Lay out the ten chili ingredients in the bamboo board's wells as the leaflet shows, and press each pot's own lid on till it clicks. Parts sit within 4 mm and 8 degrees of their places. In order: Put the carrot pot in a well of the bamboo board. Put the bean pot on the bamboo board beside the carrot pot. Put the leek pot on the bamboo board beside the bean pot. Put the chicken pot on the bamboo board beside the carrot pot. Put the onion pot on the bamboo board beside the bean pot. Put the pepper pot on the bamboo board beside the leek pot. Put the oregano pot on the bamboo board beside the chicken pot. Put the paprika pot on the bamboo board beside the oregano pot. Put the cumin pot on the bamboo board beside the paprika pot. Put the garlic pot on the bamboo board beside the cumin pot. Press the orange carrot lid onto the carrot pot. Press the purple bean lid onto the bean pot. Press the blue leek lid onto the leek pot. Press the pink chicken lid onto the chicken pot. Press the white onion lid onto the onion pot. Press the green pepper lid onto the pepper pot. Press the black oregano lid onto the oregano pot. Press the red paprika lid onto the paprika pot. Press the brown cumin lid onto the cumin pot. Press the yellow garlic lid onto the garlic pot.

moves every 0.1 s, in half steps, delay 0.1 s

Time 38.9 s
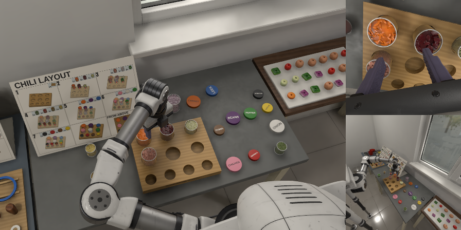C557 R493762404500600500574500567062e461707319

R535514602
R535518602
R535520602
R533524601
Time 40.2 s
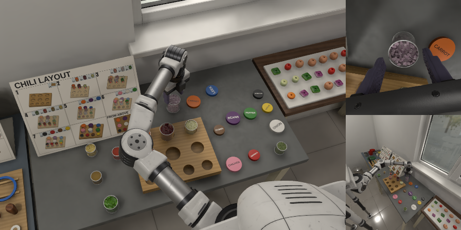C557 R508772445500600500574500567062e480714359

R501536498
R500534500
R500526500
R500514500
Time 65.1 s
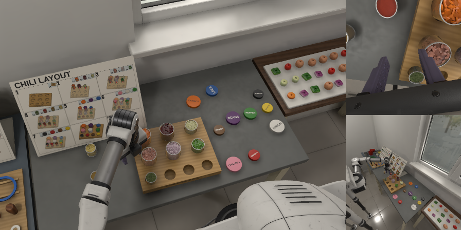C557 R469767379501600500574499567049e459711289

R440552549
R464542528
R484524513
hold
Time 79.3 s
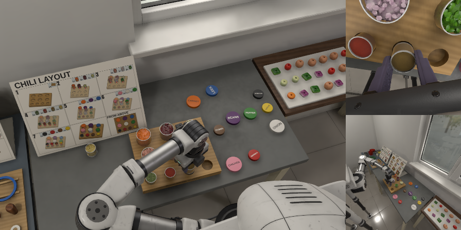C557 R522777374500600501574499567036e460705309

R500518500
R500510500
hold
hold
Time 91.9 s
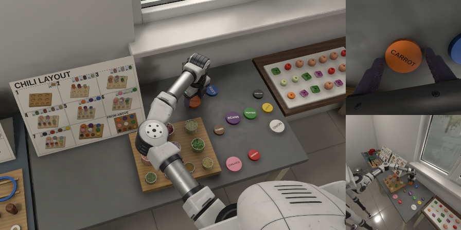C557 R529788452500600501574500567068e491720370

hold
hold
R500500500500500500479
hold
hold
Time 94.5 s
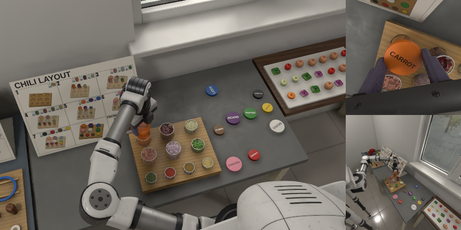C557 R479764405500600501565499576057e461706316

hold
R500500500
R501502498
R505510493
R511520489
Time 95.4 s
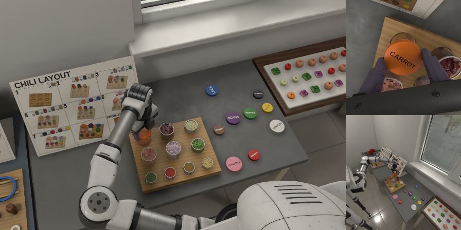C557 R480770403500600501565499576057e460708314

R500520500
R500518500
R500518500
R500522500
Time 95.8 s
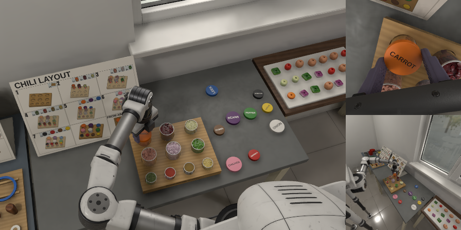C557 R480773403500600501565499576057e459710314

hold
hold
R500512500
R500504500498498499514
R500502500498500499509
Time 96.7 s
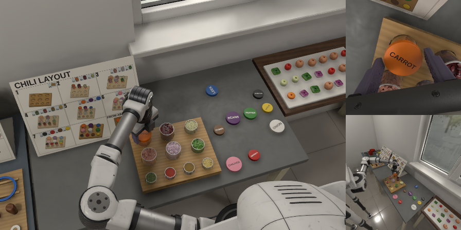C557 R480773403500600500565500576066e460710315

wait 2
R500482500
R506466502500498500503
R532458511
R564466523500498500500
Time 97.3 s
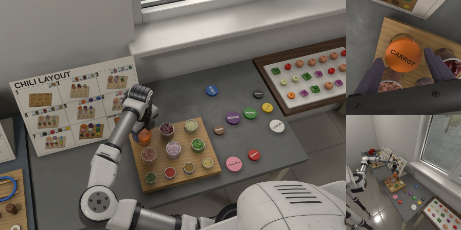C557 R481770403500600500564500577066e460708315

R593478533500496500500
R604492536e522482566
R610502538500496500500e526484572
R610508538500496500500
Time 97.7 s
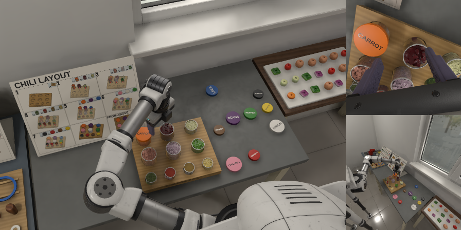C557 R497765409500600500563500578069e463704325

R610512538500494500500
R610514538
R610516538501496498500
R610520538501494498500
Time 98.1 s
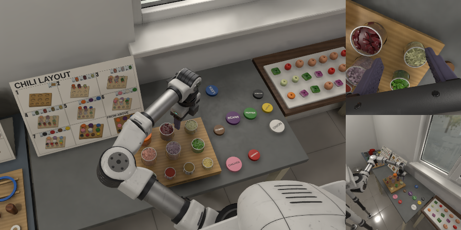C557 R520767417499600500560500580069e470703341

R608524537
R608526537500496500500
R606530536502496501500
R606532536502496501500
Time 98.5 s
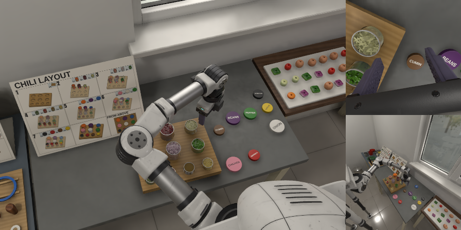C557 R542771424500600500557500582069e482705358

R603540535501496498500
R595544532501496498500
R567546522
R539538515502498501500
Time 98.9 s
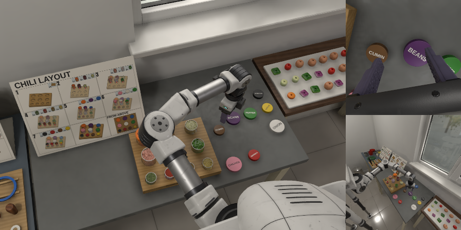C557 R563779431500600500555500584069e496709372

R515522506
hold
R500500500
hold
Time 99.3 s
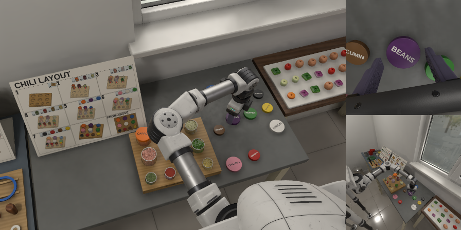C557 R569784433499600501554500584069e500712376

R500502500
R498510499
R498520499
R500524500
R502522501
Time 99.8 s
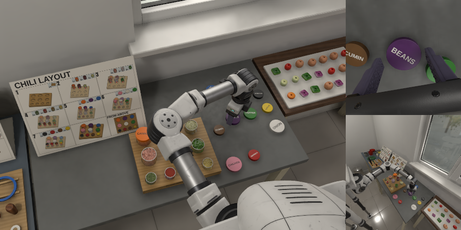C557 R568786433499600501554500584069e500713376

R500512500
hold
R500500500
R499500502500500500478
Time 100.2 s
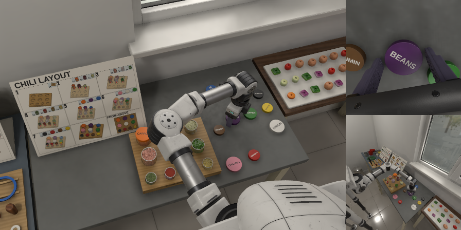C557 R569789433499600501554500584069e500715376

hold
R500500500
hold
hold
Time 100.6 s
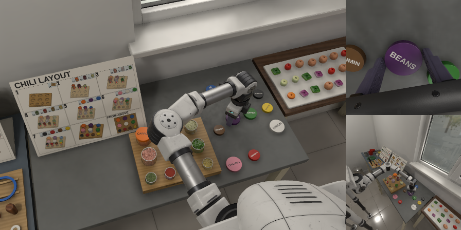C557 R568789433499600501554500584058e500715376

hold
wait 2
R494482498
R484462496
R460440487
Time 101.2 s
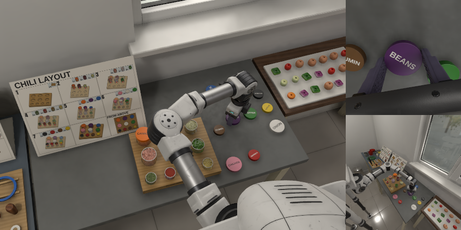C557 R568788433499600501554500584057e500714376

R434434476
R412434471
R403444468
R397454465
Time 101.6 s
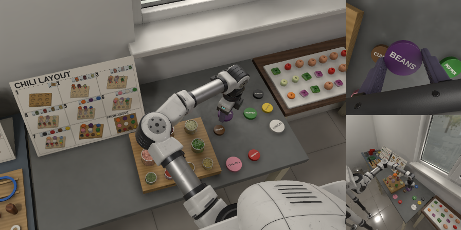C557 R556776429500600501554499584057e490707367

R394462464498500499500
R391468465
R391472465
R392476463
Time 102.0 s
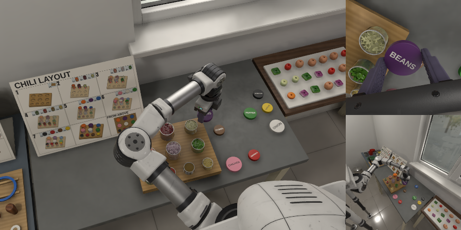C557 R535767422500600501554499584057e477703352

R389480464
R389486464
R395492466
R418502472
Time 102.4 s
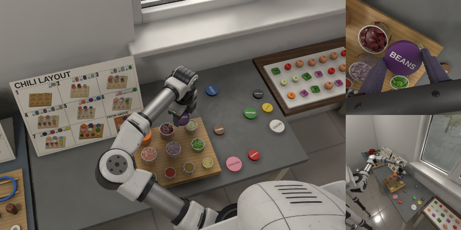C557 R512763415500600501554499584057e468702335

R447510482
R475510492
hold
hold
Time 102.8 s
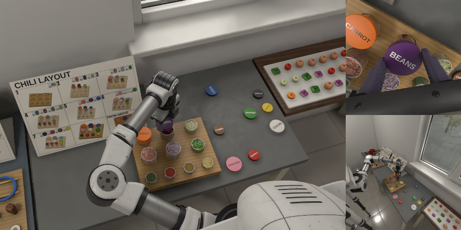C557 R500764410500600501554500584057e464703327

hold
hold
R508510497
R514520493
R511528494
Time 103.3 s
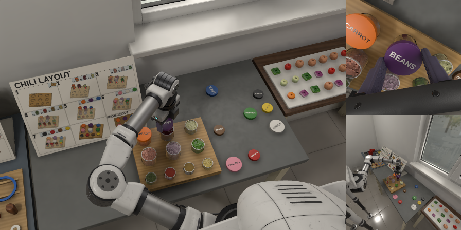C557 R500765410500600501554500584057e464704327

R505530498
R501528498
R500522500
R500518500
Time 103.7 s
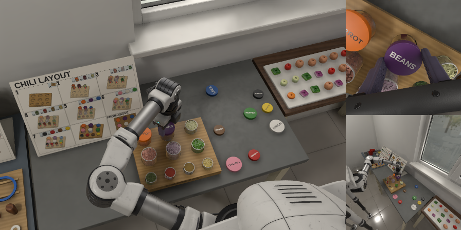C557 R502771409500600500554500584057e463706327

R500518500
R500518500
R500522500
R500522500
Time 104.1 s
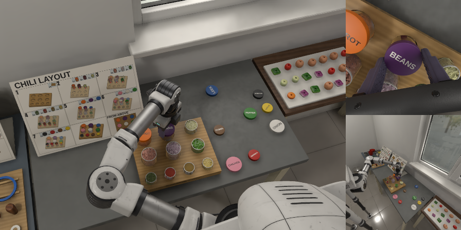C557 R502773409499600501554500584057e463707327

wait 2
R500512500
R500504500498500499514
R500502500500500500509
hold
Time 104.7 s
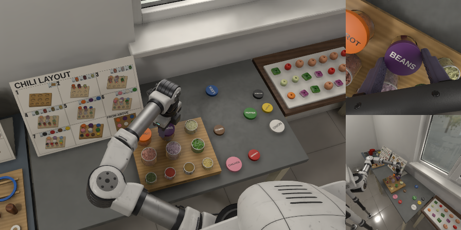C557 R502773409499600500554500584057e463707328

hold
hold
hold
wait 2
R500484500
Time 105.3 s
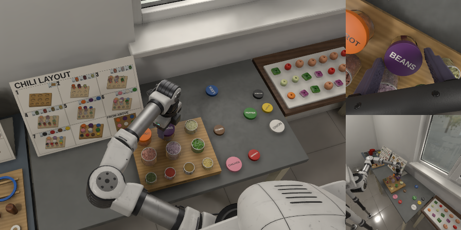C557 R502773409499600501554500584066e463707327

R503470503500500500496e506480501
R517462522e515476521
R536468543
R553482566
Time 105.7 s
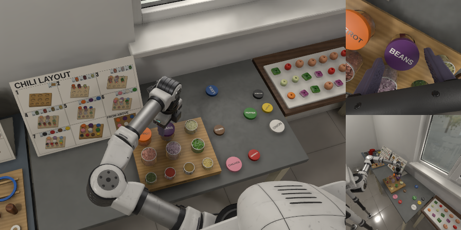C557 R503768411499600501554499584066e465704329

R565500577
R569512584
R569518584
R567520583
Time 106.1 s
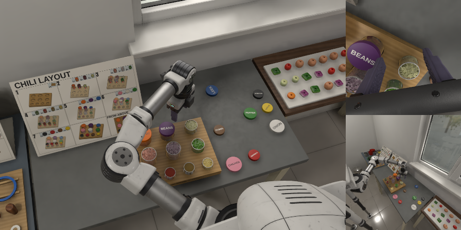C557 R515767426500600500554500584062e473704346

R567524583
R567528583
R567532583
R565532582
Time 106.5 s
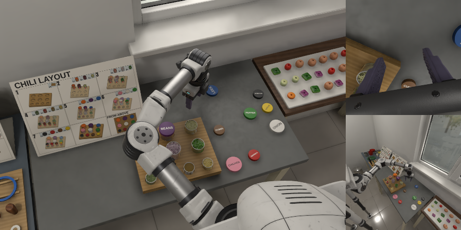C557 R529771443500600500554500584062e485709363

R565534582
R564538579
R560542573
R542538555
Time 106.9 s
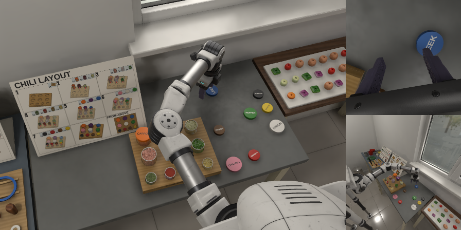C557 R542778459500600500554500584062e503715378

R525530534
R508516517
R504506506
hold
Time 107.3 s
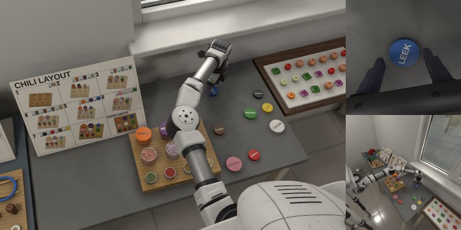C557 R549784467500600500554500584062e514720384

hold
R498512499
R500522500
R500526500
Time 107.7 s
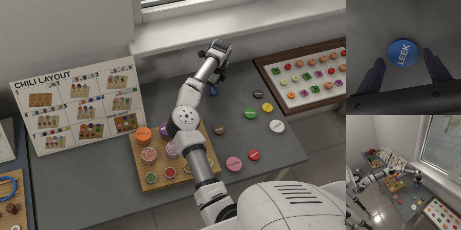C557 R549785467499600501554500584062e514721384

R500520500
R500514500
hold
R500502500
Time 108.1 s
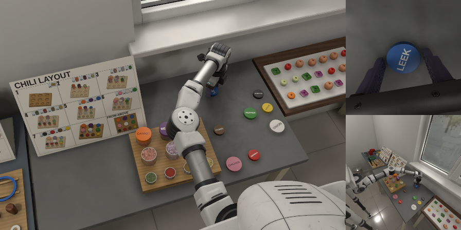C557 R549789467500600501554500584062e514723384

R500500500500500500479
hold
hold
hold
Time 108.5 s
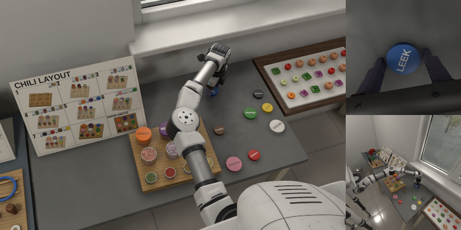C557 R549790467500600501554500584054e514723384

hold
hold
R492492488500500500490
R484484471
R472470449
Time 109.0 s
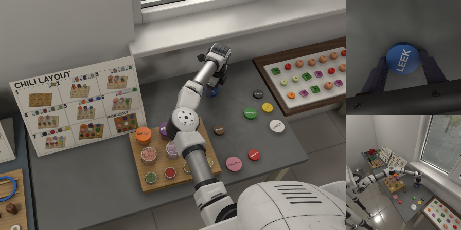C557 R549789466499600501554500584051e513723383

R464462431
R456456418
R457456412
R455456411
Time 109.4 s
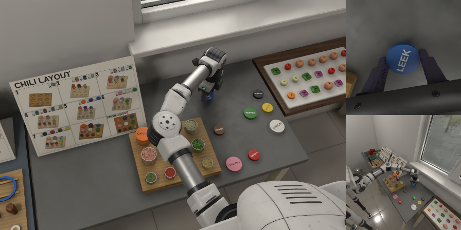C557 R542782454499600502554499584051e497716374

R455456411
R454458413
R455460411
R454464413
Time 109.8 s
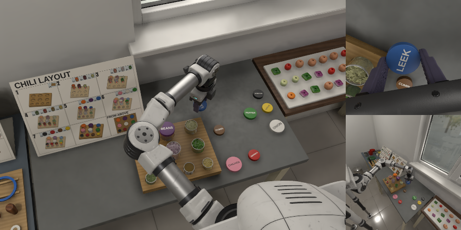C557 R533773436499600502554499584051e482708360

R455470416
R465484435
R479498458
R492504479
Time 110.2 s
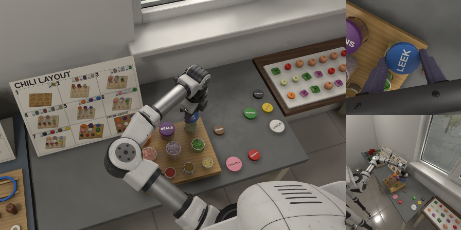C557 R524767420499600502554499584051e472703345

hold
hold
hold
R506510496
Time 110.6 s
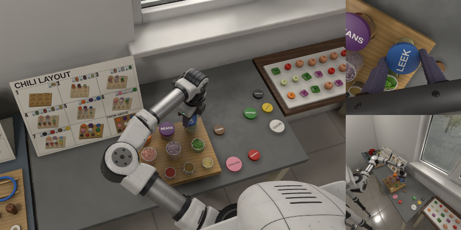C557 R523768417500600501554500584051e471703343

R512520492
R511528494
R503528497
R500526500
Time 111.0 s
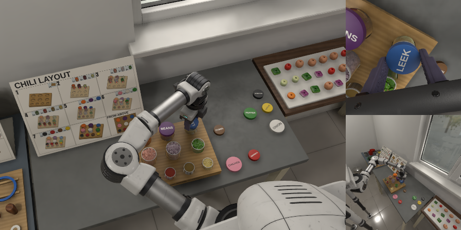C557 R525772416499600501554500584051e471705343

R500522500
R500518500
R500516500
R500516500
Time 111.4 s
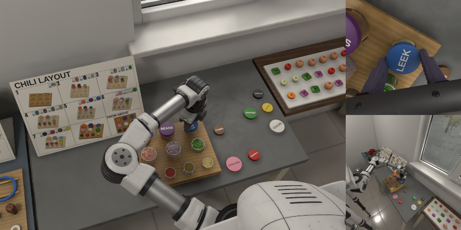C557 R525776416500600501554500584051e471707344

R500520500
hold
R500518500
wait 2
R500510500
R500502500498500499514
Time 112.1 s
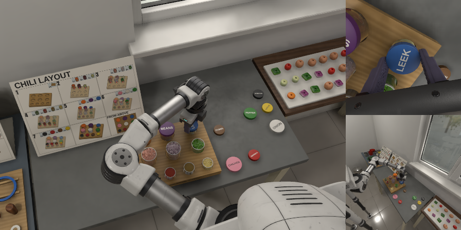C557 R525776416499600501554499584051e471707344

R500502500498500499509
hold
hold
hold
